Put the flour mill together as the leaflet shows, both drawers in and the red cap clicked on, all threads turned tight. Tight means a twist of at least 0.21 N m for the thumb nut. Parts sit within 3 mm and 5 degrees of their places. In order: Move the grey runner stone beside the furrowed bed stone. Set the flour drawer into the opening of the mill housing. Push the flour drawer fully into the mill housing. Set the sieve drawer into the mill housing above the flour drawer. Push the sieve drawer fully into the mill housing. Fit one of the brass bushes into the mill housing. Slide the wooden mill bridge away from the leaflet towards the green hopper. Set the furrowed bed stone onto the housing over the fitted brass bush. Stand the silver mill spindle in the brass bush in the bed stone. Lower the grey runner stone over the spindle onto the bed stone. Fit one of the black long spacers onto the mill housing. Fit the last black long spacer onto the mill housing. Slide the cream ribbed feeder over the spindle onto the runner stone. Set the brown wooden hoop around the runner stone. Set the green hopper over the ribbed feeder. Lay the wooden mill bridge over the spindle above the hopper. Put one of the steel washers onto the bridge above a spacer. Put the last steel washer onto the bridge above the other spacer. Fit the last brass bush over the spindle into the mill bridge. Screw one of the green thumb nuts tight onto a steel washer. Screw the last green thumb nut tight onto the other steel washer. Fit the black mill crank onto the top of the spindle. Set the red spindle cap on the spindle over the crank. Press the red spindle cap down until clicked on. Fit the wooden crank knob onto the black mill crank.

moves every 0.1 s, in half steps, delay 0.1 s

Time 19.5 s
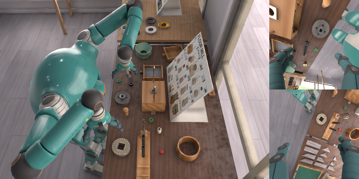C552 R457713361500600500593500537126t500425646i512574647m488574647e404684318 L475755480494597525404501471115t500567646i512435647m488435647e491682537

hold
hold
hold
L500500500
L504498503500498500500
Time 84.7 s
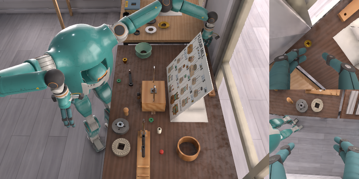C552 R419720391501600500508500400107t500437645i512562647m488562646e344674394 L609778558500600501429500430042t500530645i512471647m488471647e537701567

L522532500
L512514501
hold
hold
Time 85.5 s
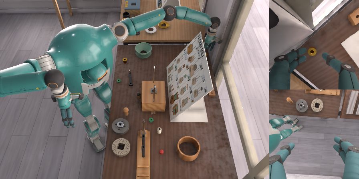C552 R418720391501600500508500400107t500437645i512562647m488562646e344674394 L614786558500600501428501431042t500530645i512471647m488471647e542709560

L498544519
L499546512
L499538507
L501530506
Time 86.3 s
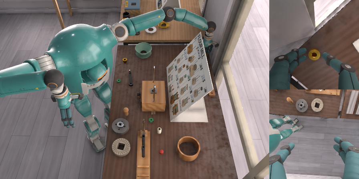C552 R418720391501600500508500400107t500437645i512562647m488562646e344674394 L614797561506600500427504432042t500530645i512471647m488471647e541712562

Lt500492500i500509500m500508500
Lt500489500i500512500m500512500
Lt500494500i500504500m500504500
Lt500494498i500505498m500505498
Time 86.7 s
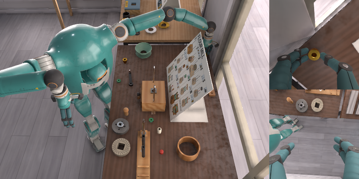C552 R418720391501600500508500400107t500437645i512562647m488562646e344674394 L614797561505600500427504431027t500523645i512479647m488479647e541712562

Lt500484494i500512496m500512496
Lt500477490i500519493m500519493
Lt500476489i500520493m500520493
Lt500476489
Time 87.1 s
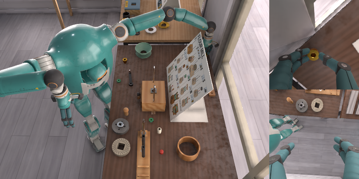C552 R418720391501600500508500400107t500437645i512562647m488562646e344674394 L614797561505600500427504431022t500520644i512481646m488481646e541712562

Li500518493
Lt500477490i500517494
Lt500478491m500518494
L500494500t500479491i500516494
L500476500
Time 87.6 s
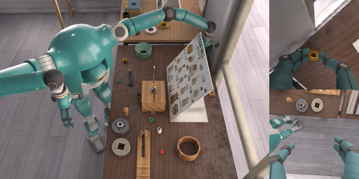C552 R418720391501600500508500400107t500437645i512562647m488562646e344674394 L614797561505600500427504431022t500519644i512481646m488480646e541712562

L501452497500498509500t500480491m500517493
L501428497i500516494m500516494
L494420496497500508500
L487424496498502510500
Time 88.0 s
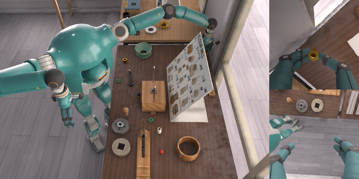C552 R419719391501600500508500400107t500437645i512562647m488562646e344674394 L614788561504600501427503432022t500519644i512481646m488480646e540708564

L480428497499508507500t500481492
L476432497499512503500i500515494
L470432497499514503500
L466434495499516503500
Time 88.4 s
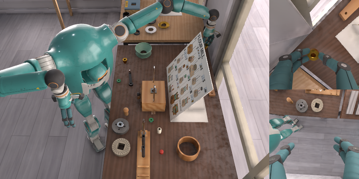C552 R419720391500600500508500400107t500437645i512562647m488562646e344674394 L610773561501600500423500436022t500519644i512481646m488480646e536700568

L462440492499518503500
L459442489498518501500
L455444487498518501500e464476536
L454444485498520501500
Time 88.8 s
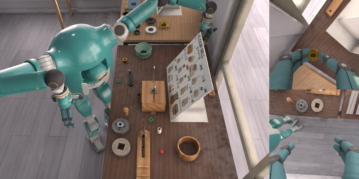C552 R419720391500600500508500400107t500437645i512562647m488562646e344674394 L602759559500600499415499447022t500519644i512481646m488480646e529692575

L453448483499520503500
L451450482501520502500
L452452480499522503500
L451452478498522501500
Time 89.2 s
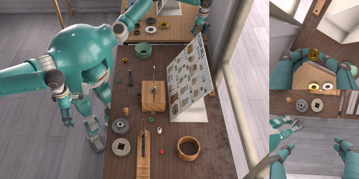C552 R419720391500600500508500400107t500437645i512562647m488562646e344674394 L592747556499600499408499460022t500519644i512481646m488480646e521687581

L451456473498520501500
L450456472499520503500
L449458470499522503500
L449460470498522501500
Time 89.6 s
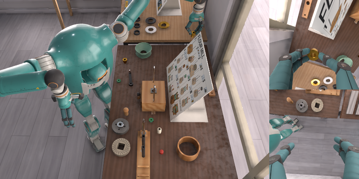C552 R419720391500600500508500400107t500437645i512562647m488562646e344674394 L581737550498600499403498475022t500519644i512481646m488480646e515684585

L450460467498522501500
L451462464499522503500e491502509
L450464463499522503500e496504506
L451466460499520503500e497502504
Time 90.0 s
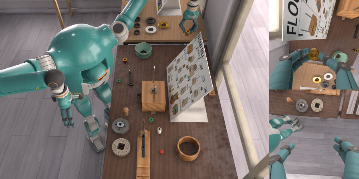C552 R419720391500600500508500400107t500437645i512562647m488562646e344674394 L570729543498600498400498492022t500519644i512481646m488480646e511683588

L450468458499520503500
L451468456498522501500
L453470456498522501500
L452472455501520502500
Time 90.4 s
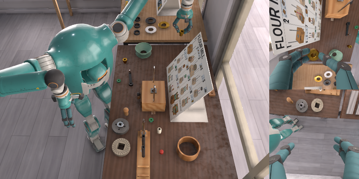C552 R419720391500600500508500400107t500437645i512562647m488562646e344674394 L559722534497600498400497508022t500519644i512481646m488480646e511683588

L453474452501520502500
L454478449498522501500
L456480448498522501500e523500479
L457480446498522501500e528500472
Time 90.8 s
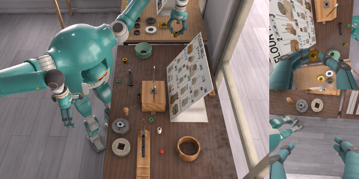C552 R419720391500600500508500400107t500437645i512562647m488562646e344674394 L549716524496600499403497524022t500519644i512481646m488480646e515684585

L457484446499522503500
L458488443499520503500
L461492441498520501500
L463496440498522501500
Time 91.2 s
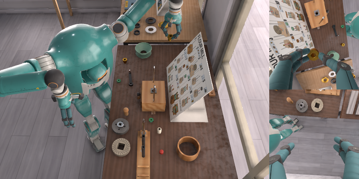C552 R419720391500600500508500400107t500437645i512562647m488562646e344674394 L539712512496600499408497539022t500519644i512481646m488480646e523685578

L464500442501520502500
L468504447501518502500e544518440
L471506447498518501500
L472510445497518499500
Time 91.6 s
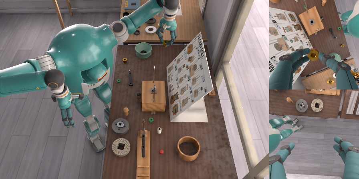C552 R419720391500600500508500400107t500437645i512562647m488562646e344674394 L532713499495600500415496553022t500519644i512481646m488480646e535690565

L472520440498520501500
L476526440499522503500
L479532441500522500500
L481540445500520500500
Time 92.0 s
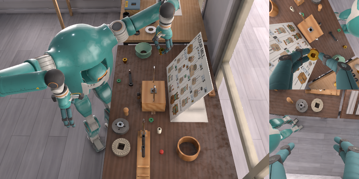C552 R419720391500600500508500400107t500437645i512562647m488562646e344674394 L526715488495600499423497563022t500519644i512481646m488480646e541693552

L483546448498520501500e513514455
L485550454498518501500
L489550461498514501500
L495534476500508500500
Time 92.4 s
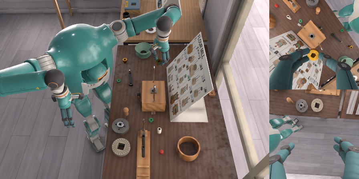C552 R419719391500600500508500400107t500437645i512562647m488562646e344674394 L522726475495600500434497575022t500519644i512481646m488480646e544697541

L498510492
hold
hold
L498526487498506501500
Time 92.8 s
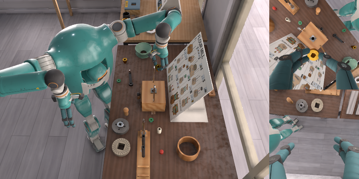C552 R419720391500600500508500400107t500437645i512562647m488562646e344674394 L521730472495600500437496578022t500519644i512481646m488480646e545699539

L495554473498512501500
L495566473500516500500
L495568478499516498500
L495570482499514498500
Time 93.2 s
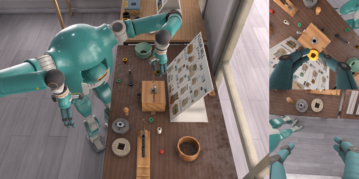C552 R419720391500600500508500400107t500437645i512562647m488562646e344674394 L521740468494600500443497582022t500519644i512481646m488480646e546703536

L495568487498512501500e503524492
L497568490498508501500e502520499
L497564495500504500500
L496552497500502500500
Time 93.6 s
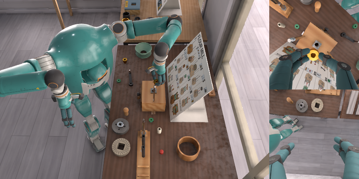C552 R419720391500600500508500400107t500437645i512562647m488562646e344674394 L520753465495600500450497587022t500519644i512481646m488480646e547709534

L497538499500502500500
L500518500
hold
hold
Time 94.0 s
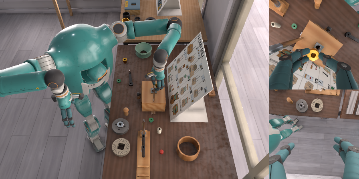C552 R419720391500600500508500400107t500437645i512562647m488562646e344674394 L519764464495600501452497588022t500519644i512481646m488480646e548713534

L493510508496500497500
L488524517495502494500
L486528521494502492500
L487528518495502494500
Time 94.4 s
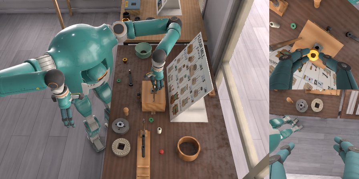C552 R419720391500600500508500400107t500437645i512562647m488562646e344674394 L518766466497600499453500588022t500519644i512481646m488480646e548713536

L492522511
L497516504
L500514500
L500512500
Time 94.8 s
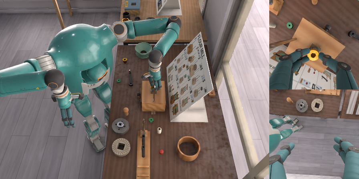C552 R419720391500600500508500400107t500437645i512562647m488562646e344674394 L517771468500600496454503589022t500519644i512481646m488480646e547714539

L500506500
L500502500
hold
hold
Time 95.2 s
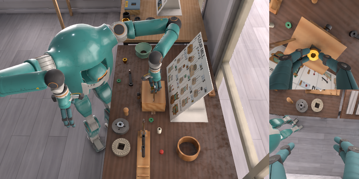C552 R419720391500600500508500400107t500437645i512562647m488562646e344674394 L517773468500600496454503589022t500519644i512481646m488480646e547715539

L500506500
L500514500
L500516500
L500512500
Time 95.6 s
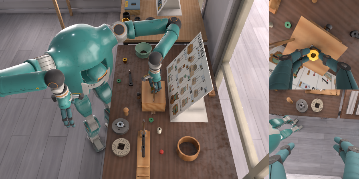C552 R419720391500600500508500400107t500437645i512562647m488562646e344674394 L517775468500600496454503589022t500519644i512481646m488480646e547716539

L500506500499500498500
hold
hold
L500500500
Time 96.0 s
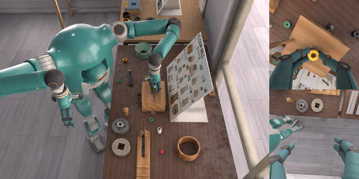C552 R419720391500600500508500400107t500437645i512562647m488562646e344674394 L517776468500600496454504589022t500520644i512482646m488481646e547716539

Lt500485494i500511497m500512496
Lt500495498i500504499m500504499
Lt500501500i500499500m500499500
Lt500502500i500498500m500498500
Lt500503500i500497500m500497500
Lt500503500i500496500m500496500
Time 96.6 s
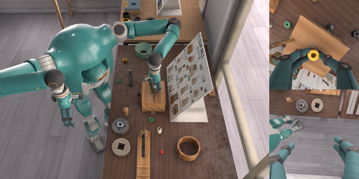C552 R419720391500600500508500400107t500437645i512562647m488562646e344674394 L517776468500600496454504589027t500522645i512479646m488479646e547716539

Lt500507500i500492500m500493500
hold
hold
hold
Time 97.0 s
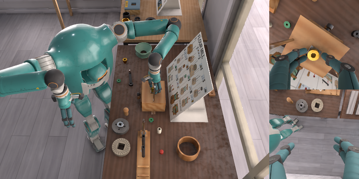C552 R419720391500600500508500400107t500437645i512562647m488562646e344674394 L516776468500600496454504589040t500529645i512472646m488472646e547716539

Lt500501500
Lm500499500
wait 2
L500478500
L501452502t500497500i500503500m500504500
L499426503500496500500t500496501i500504501
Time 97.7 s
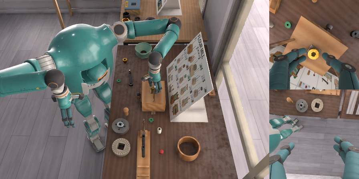C552 R419720391500600500508500400107t500437645i512562647m488562646e344674394 L517773468500600496454504589042t500530645i512471646m488471646e547716539

L498412505500490500500m500504501
L496402511499476498500t500496500i500505500m500504500
L495402516498462496500t500495500i500506500m500505500e494452510
L494412523496446497500t500495500i500506500m500505500e490450516
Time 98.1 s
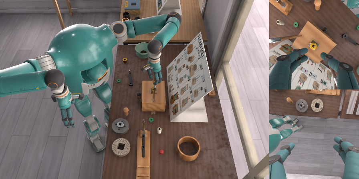C552 R419720391500600500508500400107t500437645i512562647m488562646e344674394 L516753470502600495442505582033t500525645i512476647m488476647e547708540

L492432529496434496500t500495500i500505500m500505500e488458520
L492442538496428493500t500495500i500506500m500505500
L495450543496426493500t500495500i500506500m500505500
L498468550499426494500t500495500i500506500m500505500
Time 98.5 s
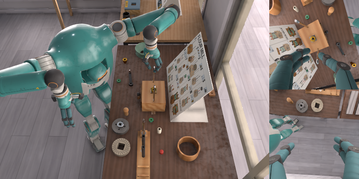C552 R419719391501600500508500400107t500437645i512562647m488562646e344674394 L515738477510599493411512544020t500519645i512483647m488482647e544698544

L503482555499426494500t500495500i500506500m500505500
L507492553501428493500t500495500i500506500m500505500
L509496554501426493500t500495500i500506500m500505500
L510500551503426492500t500495500i500506500m500505500
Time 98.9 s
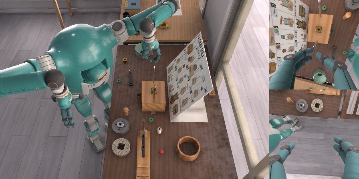C552 R419720391500600500508500400107t500437645i512562647m488562646e344674394 L515734489517599499402517491008t500513645i512490647m488487647e541693552

L511502553504426491500t500495500i500506500m500505500
L514506549505426493500t500495500m500505500
L519510546504426494500t500498500i500502499m500503500
L521514546506428495500t500494497i500506497m500506498
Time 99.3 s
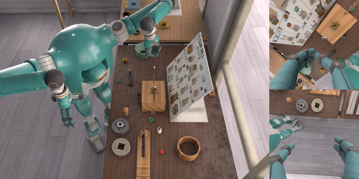C552 R419720391500600500508500400107t500437645i512562647m488562646e344674394 L518735500520597512423523441000t500507645i512495647m488493647e538692559

L521516546507428496500t500485492i500513494m500512494
L521516546507426496500t500477486i500519490m500518490
L523516545507426496500t500483491i500514493m500512494
L523516542508428498500t500491495i500508496m500506497
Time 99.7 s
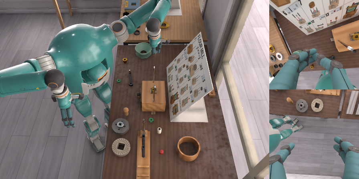C552 R419720391501600500508500400107t500437645i512562647m488562646e344674394 L523738511512596526466528410000t500502643i512499645m488498645e534691567

L525518541508428498500t500498499i500502499m500501500
L526520543509428500500t500503501i500499500m500498501e476494532
L527520545510426502500m500498501
L530522541508428503500t500501500
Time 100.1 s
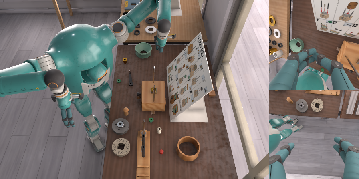C552 R419719391501600500508500400107t500437645i512562647m488562646e344674394 L528742520495594534518534408000t500505644i512497646m488496646e528689575

L530524541506428504500
L532524540506428504500
L532526540506428504500
L533526539504428504500
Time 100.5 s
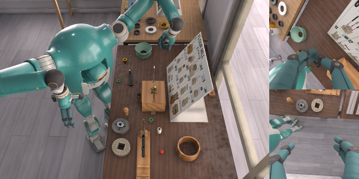C552 R419720391500600500508500400107t500437645i512562647m488562646e344674394 L534748529474592530562540433000t500505644i512497646m488496646e522686580

L533526539504428507500
L533528539504428507500m500501500
L535530538501428506500e483496511
L535530538501428506500e486500512
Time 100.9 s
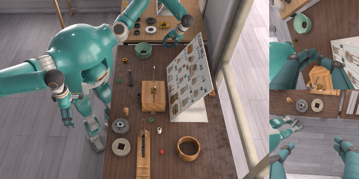C552 R419720391501600500508500400107t500437645i512562647m488562646e344674394 L540753537458589516584545470000t500505644i512497646m488496646e517683583

L535528538499428507500
L536530536497428508500
L538534535497426508500
L539534532496426506500
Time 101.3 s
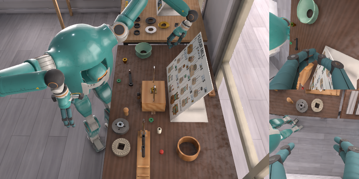C552 R419719391501600500508500400107t500437645i512562647m488562646e344674394 L547760544451587489585550518000t500505644i512497646m488496646e515683585

L539534532496428506500
L538536530494428505500e496508509
L540540531494426505500e495512512
L548544523493428504500
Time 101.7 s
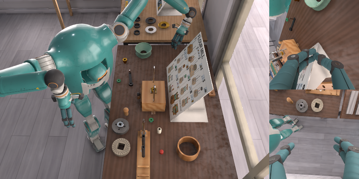C552 R419720391500600500508500400107t500437645i512562647m488562646e344674394 L557768551462583458556556561000t500505644i512497646m488496646e514683586

L552548514493428504500
L555552506492428502500
L555552499492428502500
L561544487493436499500
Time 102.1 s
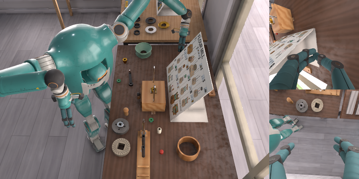C552 R419720391501600500508500400107t500437645i512562647m488562646e344674394 L569779553489579439515562577000t500505644i512497646m488496646e516687587

L564536481495446498500
L541520484497468499500
L514506493t500499500
hold
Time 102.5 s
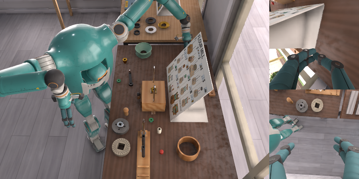C552 R419720391500600500508500400107t500437645i512562647m488562646e344674394 L580785550509577436490564576000t500505644i512497646m488496646e519690585

hold
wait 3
L499500498
hold
hold
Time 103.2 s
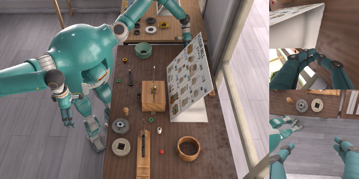C552 R419720391500600500508500400107t500437645i512562647m488562646e344674394 L580785549509577436491564576000t500505644i512497646m488496646e519690585

hold
L540506473
L578512447
L592514433
L589510432500498500500t500499500i500502500
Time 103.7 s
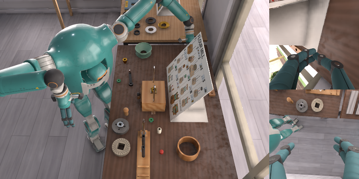C552 R418720391501600500508500400107t500437645i512562647m488562646e344674394 L588786544509577436491564576000t500505644i512497646m488496646e525693580

L584508431
L577508425
L554512421499500498500e537534441
L531516424e528522450
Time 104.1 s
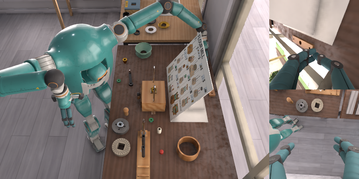C552 R419720391500600500508500400107t500437645i512562647m488562646e344674394 L606788528509577436490564576000t500505644i512497647m488496646e538704567

L512516444i500501499
L501518466
L499512485
hold
